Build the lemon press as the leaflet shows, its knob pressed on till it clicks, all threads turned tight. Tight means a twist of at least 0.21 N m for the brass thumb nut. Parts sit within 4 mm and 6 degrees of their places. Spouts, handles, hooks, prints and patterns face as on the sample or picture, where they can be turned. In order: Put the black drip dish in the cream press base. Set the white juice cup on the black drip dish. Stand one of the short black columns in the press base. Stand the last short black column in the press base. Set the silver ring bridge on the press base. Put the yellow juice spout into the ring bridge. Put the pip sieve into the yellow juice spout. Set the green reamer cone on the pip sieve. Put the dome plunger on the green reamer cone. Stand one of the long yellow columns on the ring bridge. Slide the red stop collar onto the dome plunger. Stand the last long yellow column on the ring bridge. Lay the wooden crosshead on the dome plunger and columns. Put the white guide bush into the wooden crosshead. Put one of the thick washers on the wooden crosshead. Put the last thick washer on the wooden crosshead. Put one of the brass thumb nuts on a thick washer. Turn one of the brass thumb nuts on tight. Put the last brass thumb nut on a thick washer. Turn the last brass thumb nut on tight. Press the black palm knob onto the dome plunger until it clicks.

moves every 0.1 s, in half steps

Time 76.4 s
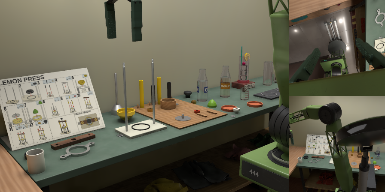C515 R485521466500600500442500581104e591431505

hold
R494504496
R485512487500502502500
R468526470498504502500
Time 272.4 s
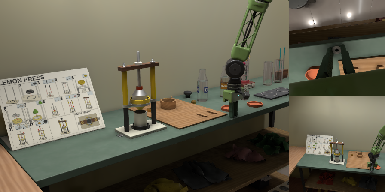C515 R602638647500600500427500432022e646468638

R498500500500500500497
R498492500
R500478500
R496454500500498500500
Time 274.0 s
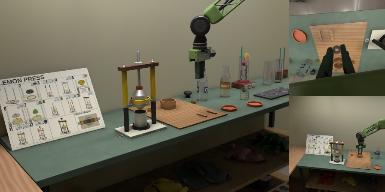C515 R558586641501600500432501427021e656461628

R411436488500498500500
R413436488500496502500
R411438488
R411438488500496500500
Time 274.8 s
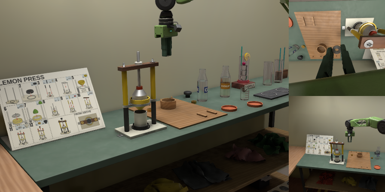C515 R520559636500600499435500424021e635474626

R411438488
R413440488500498500500
R416444491500496500500
R432454494
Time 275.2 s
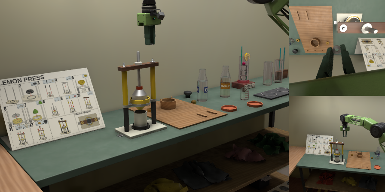C515 R502546633501600499437500422021e619488626

R452470495
R472484496
hold
R498500500
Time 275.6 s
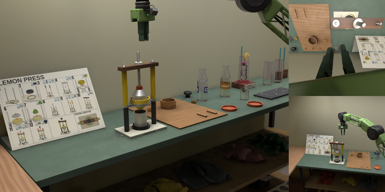C515 R497542633500600499437500422021e611496625

hold
R500502500500498500500
hold
R500500500
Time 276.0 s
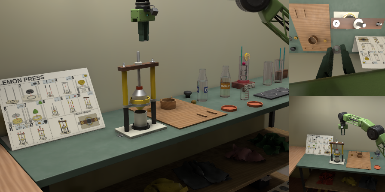C515 R498543633500600499438500422021e611496625

B503503502
B511513506
B520526512
B528536517
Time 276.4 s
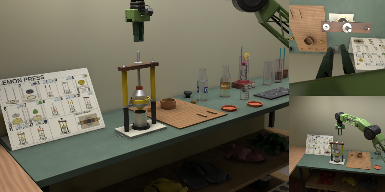C515 R490542621500600499439500420021e606496619

B531538519
B528533517
B520523512
B509510505
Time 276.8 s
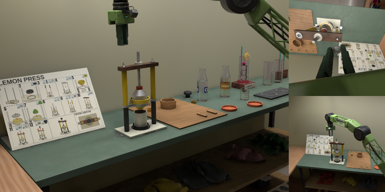C515 R476543600501600500443500418021e591496601

hold
hold
hold
hold
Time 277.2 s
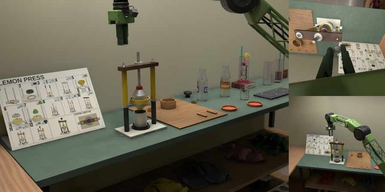C515 R476543601500600499443500418021e590496601

hold
hold
R500508500
R500518498
R498530498
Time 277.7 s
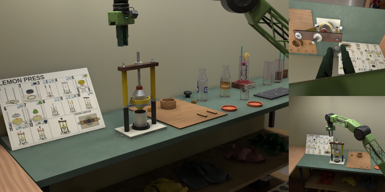C515 R476544601500600499443500418021e591496601

R498536498
R500534498
R500522498
R500510498
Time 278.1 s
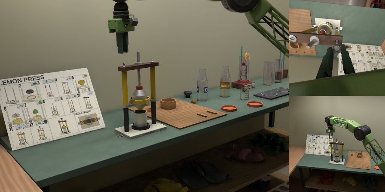C515 R476551600500600499443500418021e591495601

hold
R500500500
hold
hold
hold
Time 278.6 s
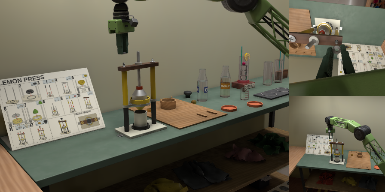C515 R476551600500600499443500418021e591495601

R500512500
R500526500
R500536502
R500534502
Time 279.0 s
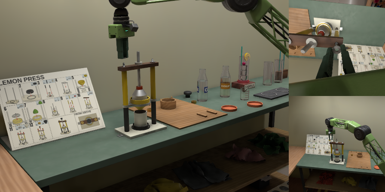C515 R476557600501600499443500418021e591495601

R500528502
R500520500
R500518500
R500518500
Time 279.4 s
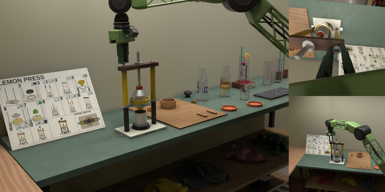C515 R476562600500600499443500418021e591495601

R500518500
R500516500
hold
hold
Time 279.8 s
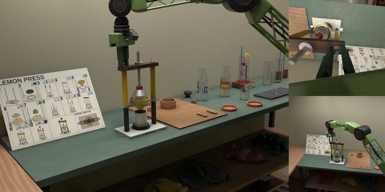C515 R476564600500600499443500418021e591495601

hold
R500500500500500500506
hold
hold
hold
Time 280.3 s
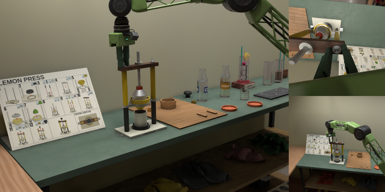C515 R476564600500600499443500418027e591495601

hold
hold
R500486500
R500466500
R502438504
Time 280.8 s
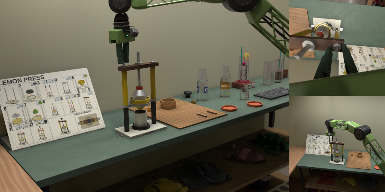C515 R476559600500600499443500418027e591495601

R503420510500500500514
R510428527
R517454543
R524492566
